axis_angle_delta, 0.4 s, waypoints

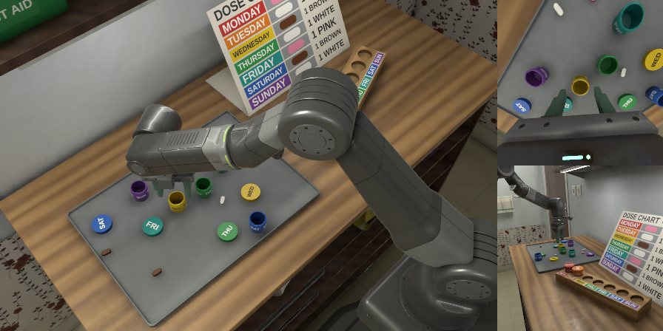R 615 267 915, 1 0 -100, -71 -71 0, 53. Base. Camera 45 540 1856, 44 -39 -81, -68 -74 -2

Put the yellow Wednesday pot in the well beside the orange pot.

position: 0.1 -0.3 -4.3
base: 0.0 0.0 0.0
